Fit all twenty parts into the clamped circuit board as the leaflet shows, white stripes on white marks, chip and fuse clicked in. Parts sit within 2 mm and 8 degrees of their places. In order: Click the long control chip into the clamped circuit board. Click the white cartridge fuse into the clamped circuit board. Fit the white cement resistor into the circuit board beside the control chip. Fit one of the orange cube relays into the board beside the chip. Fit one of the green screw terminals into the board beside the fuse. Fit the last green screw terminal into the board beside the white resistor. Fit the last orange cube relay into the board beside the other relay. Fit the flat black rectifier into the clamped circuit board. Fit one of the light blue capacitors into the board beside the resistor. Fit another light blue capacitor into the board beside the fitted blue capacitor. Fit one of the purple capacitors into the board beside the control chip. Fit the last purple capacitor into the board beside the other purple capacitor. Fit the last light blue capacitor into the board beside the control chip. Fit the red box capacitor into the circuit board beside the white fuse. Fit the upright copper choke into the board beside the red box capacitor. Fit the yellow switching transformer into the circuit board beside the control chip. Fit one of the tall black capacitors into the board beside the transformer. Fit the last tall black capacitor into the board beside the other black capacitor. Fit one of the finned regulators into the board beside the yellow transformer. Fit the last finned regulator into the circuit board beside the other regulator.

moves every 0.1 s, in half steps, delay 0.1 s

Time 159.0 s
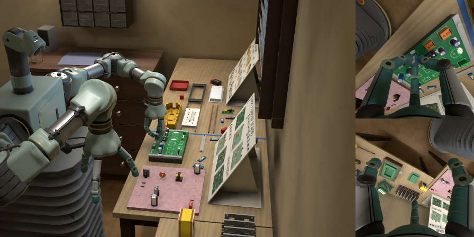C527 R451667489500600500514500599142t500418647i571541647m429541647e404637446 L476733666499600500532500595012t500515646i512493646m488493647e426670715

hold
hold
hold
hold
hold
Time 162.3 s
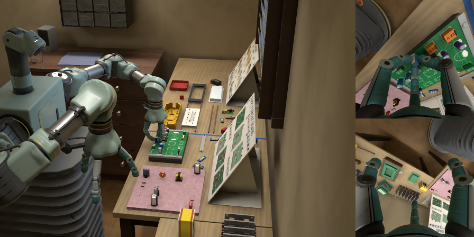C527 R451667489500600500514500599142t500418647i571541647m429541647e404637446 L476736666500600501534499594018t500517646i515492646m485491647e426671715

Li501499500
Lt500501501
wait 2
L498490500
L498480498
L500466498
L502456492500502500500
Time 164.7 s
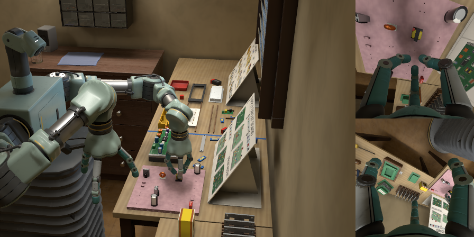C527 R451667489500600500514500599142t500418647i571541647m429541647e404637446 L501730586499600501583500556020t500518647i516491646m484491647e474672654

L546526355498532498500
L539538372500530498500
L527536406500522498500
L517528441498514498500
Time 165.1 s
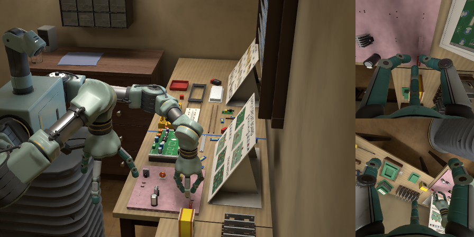C527 R451667488500600500514500599142t500418647i571541647m429541647e404637446 L509734562499600501591500541020t500518647i516491646m484491647e476671627

L509514475498506498500
hold
hold
L498498502
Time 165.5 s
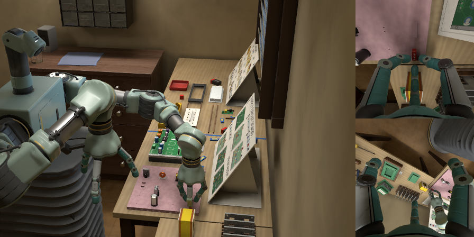C527 R451667489500600500514500599142t500418647i571541647m429541647e404637446 L510737557500600500593500537020t500518647i516491646m484491647e474673618

hold
hold
hold
hold
L496498506
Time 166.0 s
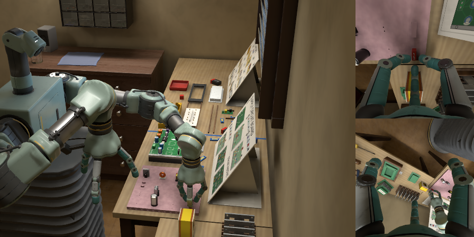C527 R451667488500600500514500599142t500418647i571541647m429541647e404637446 L510737557500600500593500537020t500518647i516491646m484491647e474673618

hold
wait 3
L498498502
L498502502
L498508502
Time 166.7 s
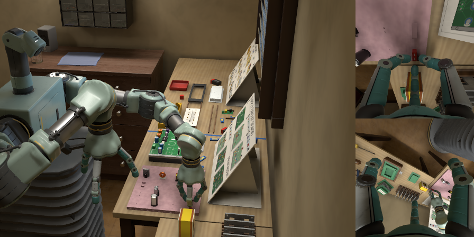C527 R451667488500600500514500599142t500418647i571541647m429541647e404637446 L510737557500600500593500537020t500518647i516491646m484491647e474673618

L498516502
L498520502
L498520502
L498516502
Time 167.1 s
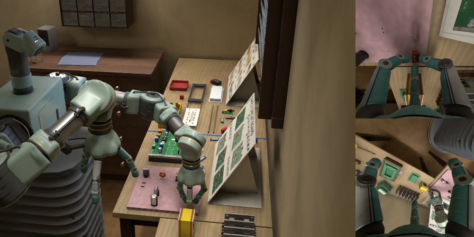C527 R451667489500600500514500599142t500418647i571541647m429541647e404637446 L510739557500600500593500537020t500518647i516491646m484491647e474675618

hold
hold
L496500502
Lt500495500i497502501m504502500
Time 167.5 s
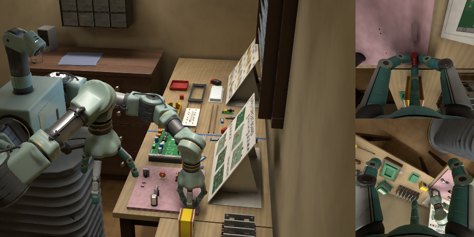C527 R451667489500600500514500599142t500418647i571541647m429541647e404637446 L510742557500600500593500537020t500518647i516491646m484491647e474676618

Lt500494500m505503500
Lt500494500i496503500m505503500
Lt500494499i494503499m505503499
Lt500498499i497502499m503501499
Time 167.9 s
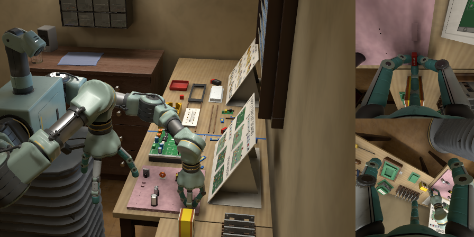C527 R451667489500600500514500599142t500418647i571541647m429541647e404637446 L510742557500600500593500537012t500513647i513492648m488493648e474676618

Lt500496497i494504496m506503496
Li494504496
Lt500495498m505503497
hold
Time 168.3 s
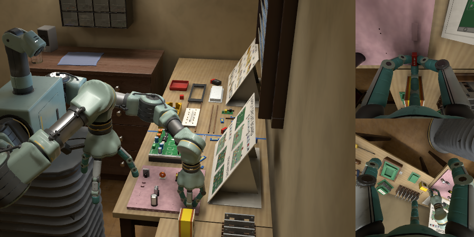C527 R451667488500600500514500599142t500418647i571541647m429541647e404637446 L510742557500600500593500537010t500513646i512493647m489494646e474676618

hold
L498488504
L498474508
L497448524
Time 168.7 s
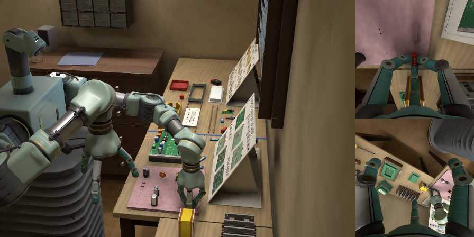C527 R451667489500600500514500599142t500418647i571541647m429541647e404637446 L510741557500600500593500537010t500513647i512493647m489494646e474676618

L495428548
L491426587
L487440623502500500500
L486462651
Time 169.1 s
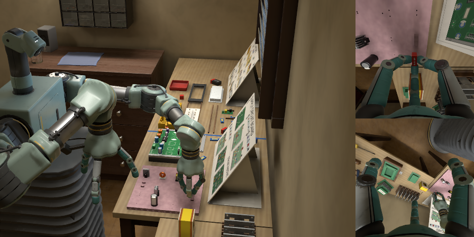C527 R451667488500600500514500599142t500418647i571541647m429541647e404637446 L510730568501600500593499537010t500512647i512493647m489494646e476669631

L485480665
L485492671
L485498671502500502500e468504644
L485498671
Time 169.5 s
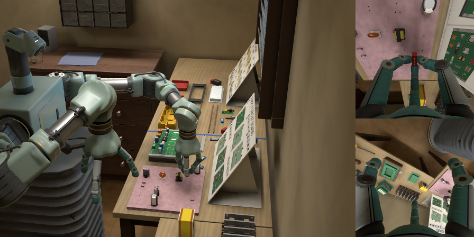C527 R451667489500600500514500599142t500418647i571541647m429541647e404637446 L508728595501600501593499537010t500512647i512493647m489494646e473667656

L483498671504500502500
L483498671
L483498671
L485498671502500500500
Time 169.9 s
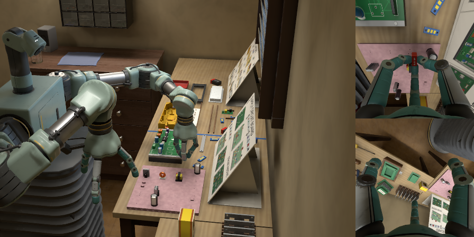C527 R451667489500600500514500599142t500418647i571541647m429541647e404637445 L506728623500600502593499537010t500512647i512493647m489494646e464667679

L485498669
L485502667
L485508657504500500500
L487522631
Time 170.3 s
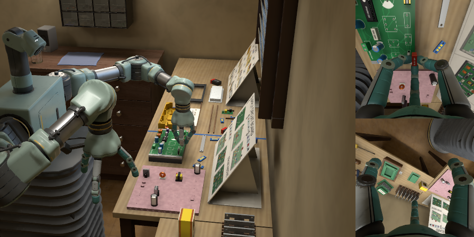C527 R451667489500600500514500599142t500418647i571541647m429541647e404637445 L504729650500600503593499537010t500512647i512493647m489494646e452666696

L491532597
L493534558
L496526528t500495497i495505497m504503498
hold
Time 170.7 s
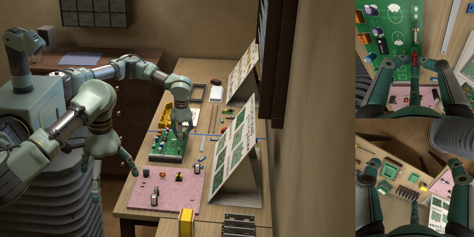C527 R451667489500600500514500599142t500418647i571541647m429541647e404637445 L503734662500600504593498537010t500512647i512493647m489494646e446667701

L498504502
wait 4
L498498498
L498498496
hold
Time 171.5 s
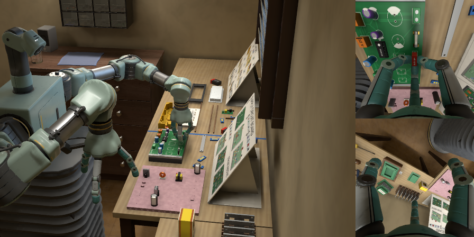C527 R451667489500600500514500599142t500418647i571541647m429541647e404637445 L503735663500600504593498537010t500513646i512493647m489494646e446668701

hold
hold
L498498498500504500500
L500498496500508500500
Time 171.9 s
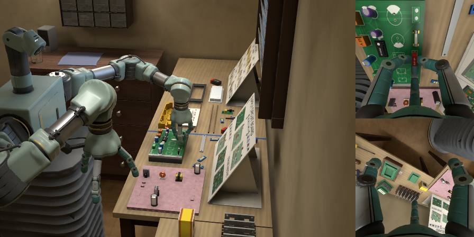C527 R451667489500600500514500599142t500418647i571541647m429541647e404637445 L503735662500600504593498537010t500513646i512493647m489494646e446668701

L500500496
L500502498
L498504500500502498500
L496504500
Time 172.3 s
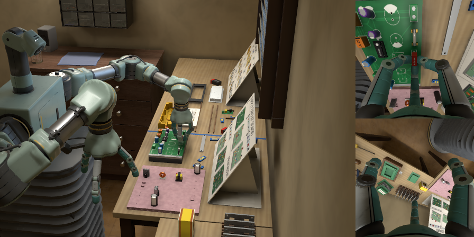C527 R451667489500600500514500599142t500418647i571541647m429541647e404637445 L503736662500600504594498534010t500513646i512493647m489494646e446668701

L496504500
L498506500
hold
hold
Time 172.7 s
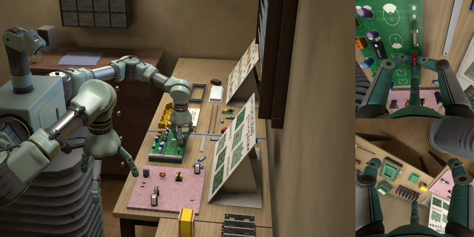C527 R451667489500600500514500599142t500418647i571541647m429541647e404637445 L503737662501600504594497533010t500513646i512493647m489494646e446669701

hold
hold
L498500500
L498502500t500496498i496503498m503502498
Lt500499499i499501499m501501499
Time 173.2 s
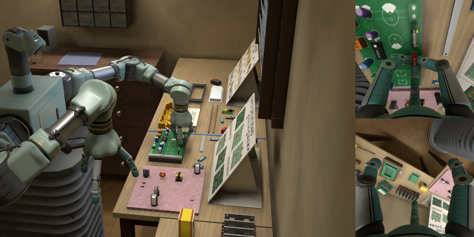C527 R451667489500600500514500599142t500418647i571541647m429541647e404637445 L503738662501600504594497533010t500513646i512493647m489494646e446669701

Lt500501500i501500500m499500500
Lt500502500i502499500m498499500
Lt500502500i502499500m498499500
Lt500502500m498499500
hold
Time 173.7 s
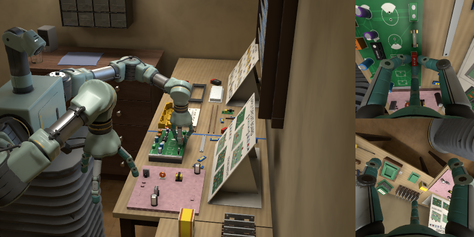C527 R451667489500600500514500599142t500418647i571541647m429541647e404637445 L503738662501600504594497533014t500515646i514492647m487493646e446669701

Lm499499500
Lt500501500
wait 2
L498488500
L498478500
L498462498500502500500
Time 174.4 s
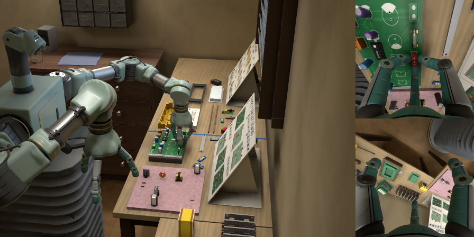C527 R451667489500600500514500599142t500418647i571541647m429541647e404637445 L503737662501600504594497533017t500517646i515491647m486492646e446669701

L495454490500506500500t500502500i502499500m498498500
L486462465500518500500
L476476431498534502500t500502500
L464488392498552502500
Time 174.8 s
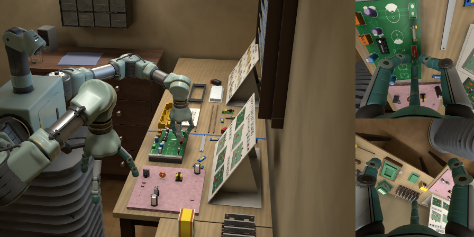C527 R451667489500600500514500599142t500418647i571541647m429541647e404637445 L502731659501600504596497528021t500518646i516491647m484491646e446666701

L454494360498568502500
L447498341498576502500
L445498335496582502500
L443500333496582502500
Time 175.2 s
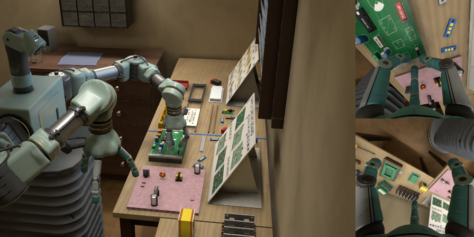C527 R451667489500600500514500599142t500418647i571541647m429541647e404637445 L495731637501600503600499492022t500519646i517490647m484490646e453666695

L445502337496580502500
L450514353498572502500
L457524376498560502500
L469528418498542502500
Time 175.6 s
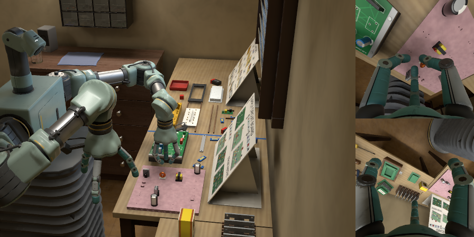C527 R451667489500600500514500599142t500418647i571541647m429541647e404637445 L487732611501600501587500451022t500519646i517490647m484490646e464666680

L481522453498524502500
L491512482
L496504496498504500500
L498500500
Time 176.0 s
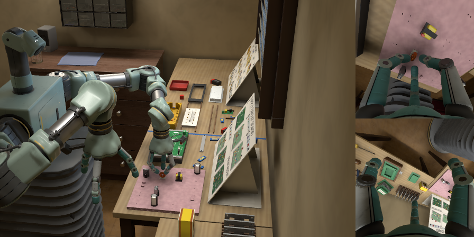C527 R451667489500600500514500599142t500418647i571541647m429541647e404637445 L484736603500600500579501438022t500519646i517490647m484490646e468669671

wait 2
L500500502
L500502502500498500500
L498510502
L498516502
